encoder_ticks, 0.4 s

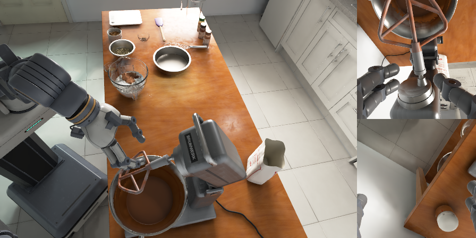R joints -3 103 229 0 -103 -76, 681 -134 183, 0 0 -100, 19 98 0, 126, tips 0 -75 146, 12 74 147, -12 74 147. L joints -6 125 204 -17 -94 -60, 688 171 437, 52 24 -82, -48 88 -5, 43, tips 0 31 145, 12 -30 146, -12 -30 147. Torso joints 672. Camera 857 20 906, -24 50 -83, 84 54 8
2011,3220,229,2048,874,1187,126,0,-75,146,12,74,147,-12,74,147,1976,3469,204,1854,984,1364,43,0,31,145,12,-30,146,-12,-30,147,672

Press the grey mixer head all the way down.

2011,3220,229,2049,874,1187,126,0,-75,146,12,74,147,-12,74,147,1934,3472,208,1739,1011,1214,43,0,31,145,12,-29,146,-12,-30,147,672
